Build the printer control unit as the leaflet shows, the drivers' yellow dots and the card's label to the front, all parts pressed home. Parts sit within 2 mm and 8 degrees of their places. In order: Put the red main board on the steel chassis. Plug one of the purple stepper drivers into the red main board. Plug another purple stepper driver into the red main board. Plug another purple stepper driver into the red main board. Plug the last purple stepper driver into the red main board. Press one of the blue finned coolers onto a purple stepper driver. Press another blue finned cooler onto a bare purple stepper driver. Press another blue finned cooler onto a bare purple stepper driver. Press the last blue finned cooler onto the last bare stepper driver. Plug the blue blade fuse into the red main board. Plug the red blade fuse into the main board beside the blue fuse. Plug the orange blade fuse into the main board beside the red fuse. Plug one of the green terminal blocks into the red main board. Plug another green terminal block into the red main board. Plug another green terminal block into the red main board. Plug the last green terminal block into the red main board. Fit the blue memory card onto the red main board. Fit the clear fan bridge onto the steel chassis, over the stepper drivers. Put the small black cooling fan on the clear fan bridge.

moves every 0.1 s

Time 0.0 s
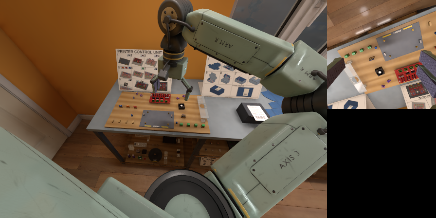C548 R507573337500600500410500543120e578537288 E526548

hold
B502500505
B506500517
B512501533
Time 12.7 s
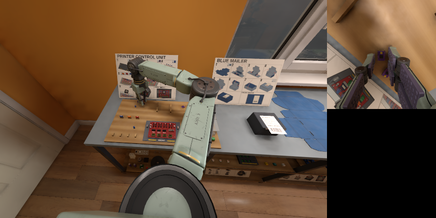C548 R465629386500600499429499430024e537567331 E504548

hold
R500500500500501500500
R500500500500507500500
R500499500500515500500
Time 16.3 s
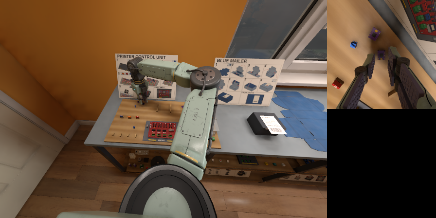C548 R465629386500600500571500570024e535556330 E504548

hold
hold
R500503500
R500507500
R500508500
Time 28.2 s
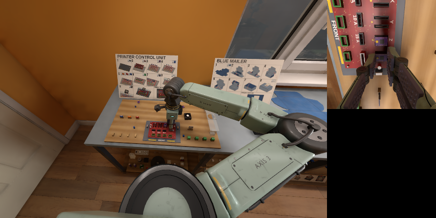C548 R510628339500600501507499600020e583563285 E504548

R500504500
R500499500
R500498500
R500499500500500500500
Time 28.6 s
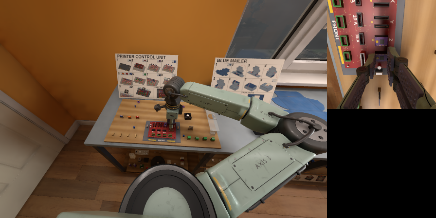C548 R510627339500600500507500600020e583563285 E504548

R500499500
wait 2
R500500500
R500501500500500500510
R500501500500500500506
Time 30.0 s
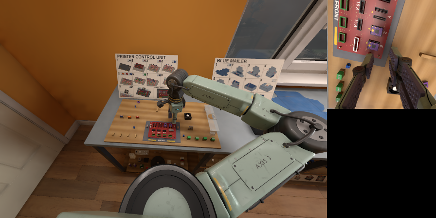C548 R514622345500600500474500597029e582562285 E504548

R514499526500462500500
R514501525500462500500
R515502526500461499500
R514503525501462499500
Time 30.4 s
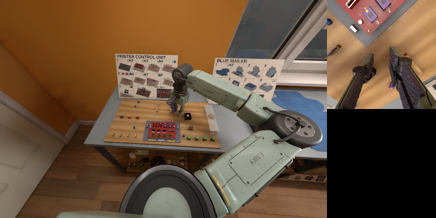C548 R519622355500600499430500572029e581566290 E504548

R513503525501462500500
R515503525500462500500
R514504525500462500500
R514505525501462500500
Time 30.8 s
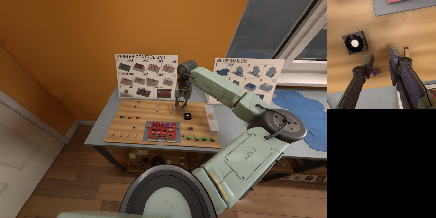C548 R526624368499600499401499514029e579569294 E504548

R514506525501462499500
R513507523501465499500
R512508522501468500500
R509508516501477500500
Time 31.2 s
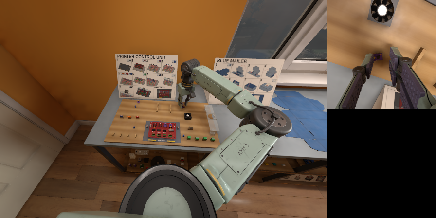C548 R531626377500600499405499468029e576572299 E504548

R505507509501486500500
R502504503501493500500
R501502501
hold
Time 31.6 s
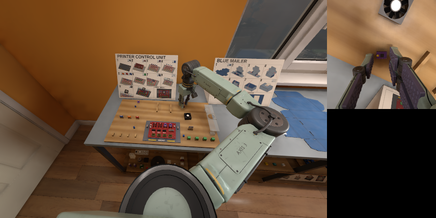C548 R533629379499600500410500456029e576573300 E504548

hold
R500500500500508500500
R500499500500517500500
R500499500500527500500
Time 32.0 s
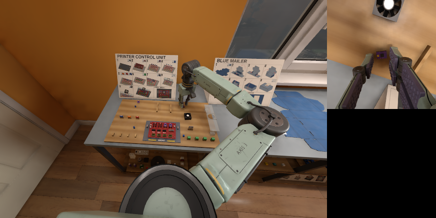C548 R533628379500600500405500468029e576573300 E504548

R500499499500535500500e500500500
R500499499500537500500
R500499500500538500500
R500499500500538500500
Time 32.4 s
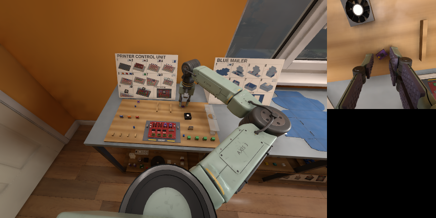C548 R533628379500600500404500529029e576572300 E504548

R500500500499538500500
R500500500499538500500
R499500500500537500500e500500500
R500499500501538500500
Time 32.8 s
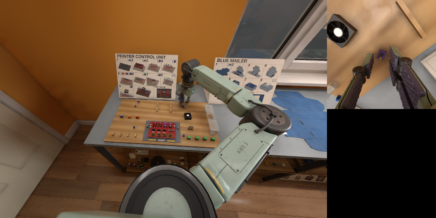C548 R533628379500600500431500572029e576571300 E504548

R500499500500538500500
R500500500500538500500
R500500500500538500500
R501500500500538500500
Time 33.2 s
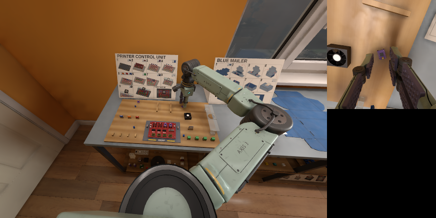C548 R533627379500600500481500598029e576570300 E504548

R500499500500539500500e500500500
R500499500500538500500
R500500500500538500500
R500500500500538500500
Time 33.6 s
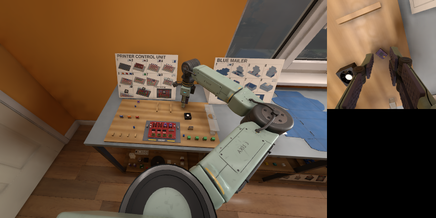C548 R533627379500600500545500589029e576569300 E504548

R500501500500538500500
R500501500500537500500
R500501499500535500500
R500502499500526500500
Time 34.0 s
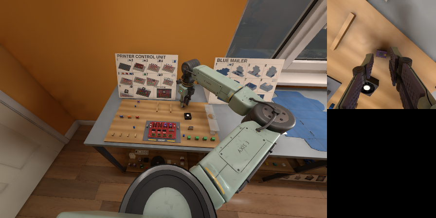C548 R533628379500600500585500553029e576568299 E504548

R500502500500517500500
R500501501500509500500
hold
R500500500
hold
R500501500
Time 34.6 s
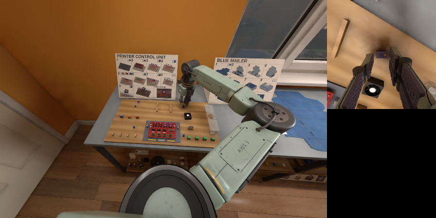C548 R533628379500600500590500543029e575568300 E504548

R500504500
R500507499
R500508499
R500507500
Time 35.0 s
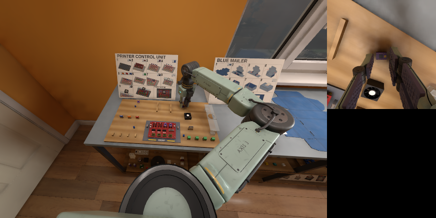C548 R533631379500600500590500543029e576569299 E504548

R500505500
R500502500500500500471
hold
R500500500
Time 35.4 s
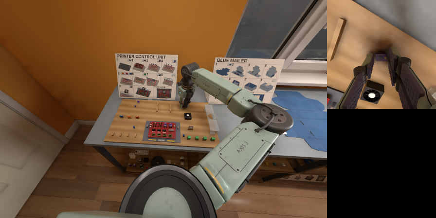C548 R533632379500600500590500543024e576569299 E504548

hold
hold
hold
R500499500
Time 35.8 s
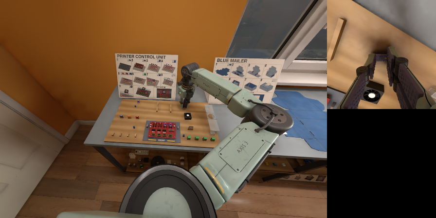C548 R533632379500600500590500543020e576569299 E504548

R498492499500502500500
R495484496500507500500
R488481488500518500500e503492494
R481482480500529500500
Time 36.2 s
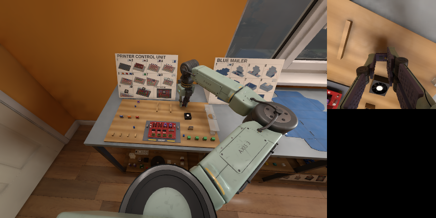C548 R530626376500600500595500530020e576567298 E504548

R478487477500535500500
R476491476499537501500
R475494476499537501500
R476495476499538500500
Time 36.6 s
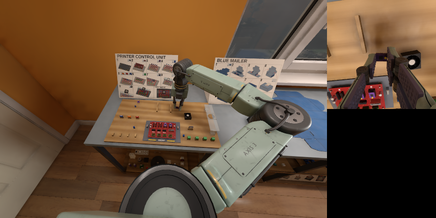C548 R520622366500600500597500475020e577562296 E504548

R476497476499538500500
R475498475500538500500
R475500475500539501500e499491498
R476500475500539501500e497491500
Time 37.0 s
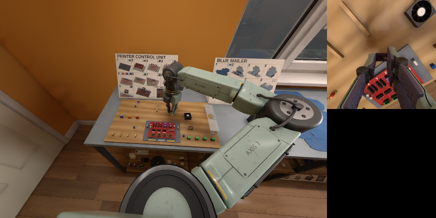C548 R509621355501600501568500426020e576556295 E504548

R475501475499539501500e496490502
R475503475499538500500
R477505477500535500500
R480506480500531500500
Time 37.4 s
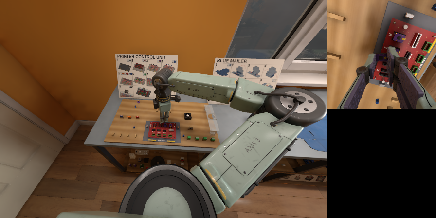C548 R498622344501600500518500402020e574551296 E504548

R486507486499523501500
R492507492499514501500
R497504497
R499501499500501500500
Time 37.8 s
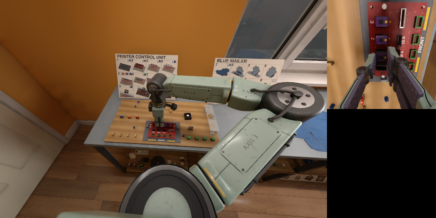C548 R494625340500600499494499400020e572549297 E504548

hold
hold
R500504500
R500507500
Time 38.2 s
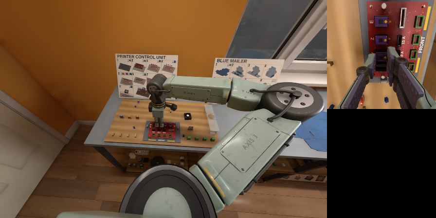C548 R494626340500600499494499400020e572550297 E504548

R500508500
R500508500
R500507500
R500510500500501500500
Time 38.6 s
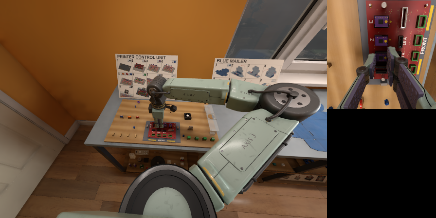C548 R494628340500600500494500400020e572551298 E504548

hold
hold
R500504500
R500500500
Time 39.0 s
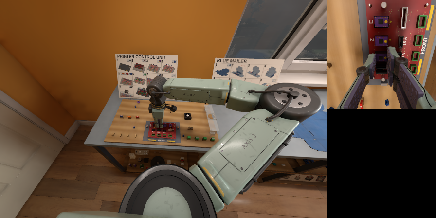C548 R494628340500600500493500400020e572550298 E504548

R500499500
R500498500500500500500
hold
hold
R500500500
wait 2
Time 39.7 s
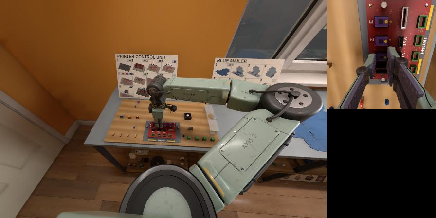C548 R494627340500600500493500400020e572550298 E504548

R500501500
R500501500500500500510
R500501500500500500506
hold
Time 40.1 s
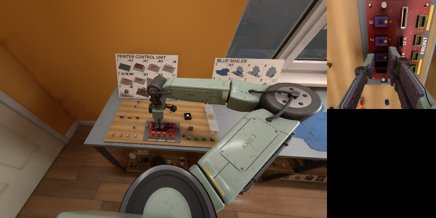C548 R494628340500600500493500400026e572550298 E504548

hold
R500499500
R500491500
R498484503500500500503
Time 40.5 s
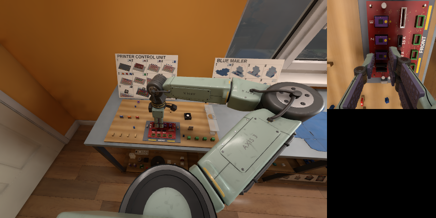C548 R494625340500600500493500400026e572549297 E504548

R488485516500497500500
R478489529500494500500e479502528
R473494537500494500500e474506534
R471498539500494500500
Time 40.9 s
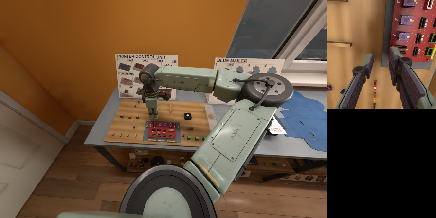C548 R484621353500600500501500400029e564549307 E504548

R471501538500493500500
R471502538501493500500
R471504539501493500500
R471505540501493500500
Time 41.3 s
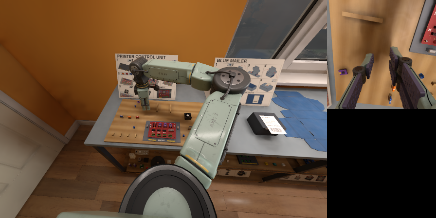C548 R471622370500600499512499401029e549552321 E504548

R471506540501493500500
R472507538501494500500
R474509535501494501500
R477511531501495501500
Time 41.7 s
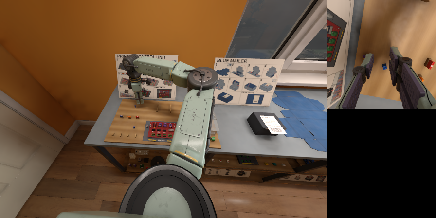C548 R460624384500600498520498402029e533558331 E504548

R485511522502496500500
R492509512
R497505506
hold
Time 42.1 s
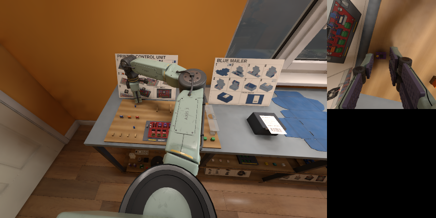C548 R456628391500600500524500403029e526561334 E504548

R500501500
hold
hold
R500504500
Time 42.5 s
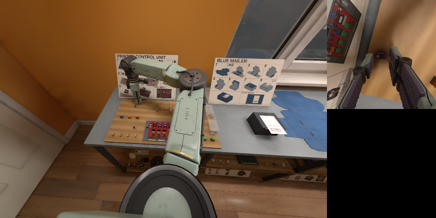C548 R456629391500600500524500403029e526561334 E504548

R500507500
R500508500
R500507500500499500500
R500505500
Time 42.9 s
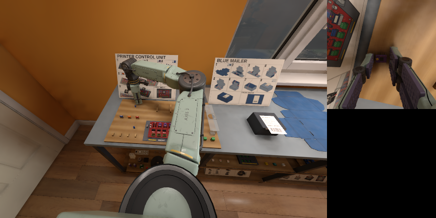C548 R456632391500600500525500403029e526562334 E504548

R500503500500500500471
hold
hold
hold
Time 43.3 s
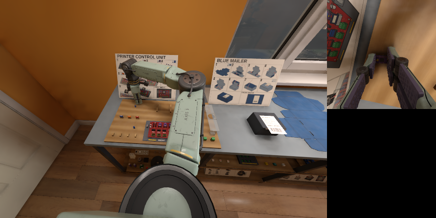C548 R456632391500600500524500403020e526563335 E504548

hold
hold
R500498500
R501493499500497500500
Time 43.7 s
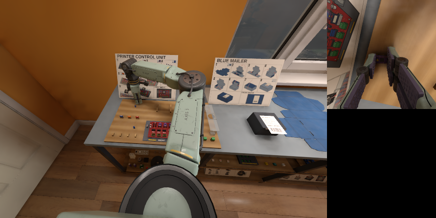C548 R456632391500600500525500403020e526562334 E504548

R503487495500492500500
R507485488500482500500
R511487482500472500500
R513490479499467500500
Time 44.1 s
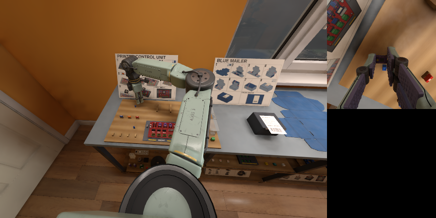C548 R459626385500600501554501416020e531559332 E504548

R514492478499464500500
R514494478499463500500e523501490
R514496478499464500500e521504491
R514497478499464500500
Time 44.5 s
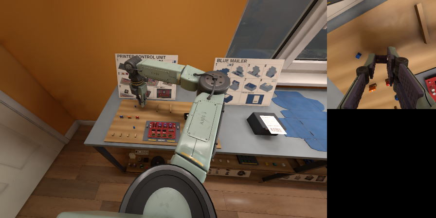C548 R465624376500600500588500452020e541559328 E504548

R514497478500464500500
R513497478500465500500
R513498477499464499500
R514498477499464499500
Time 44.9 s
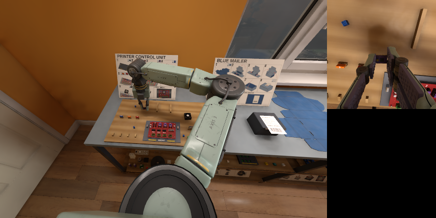C548 R471622366500600501600500505020e550560323 E504548

R514498477499464500500
R513499478499464500500
R513500478500464500500
R514500478500465500500
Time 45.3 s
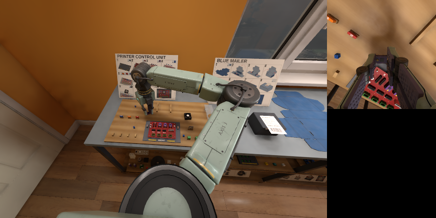C548 R477622356500600501582500557020e559561317 E504548

R514500478499465500500e517510487
R513502478499464500500
R513503478499464500500
R513503480500467499500
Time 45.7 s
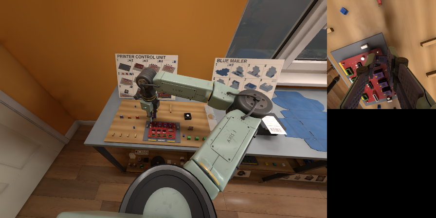C548 R484623345500600500535500594020e566565311 E504548

R511505482500471499500
R508506487499479500500
R505506492499487500500
R502504496500494500500
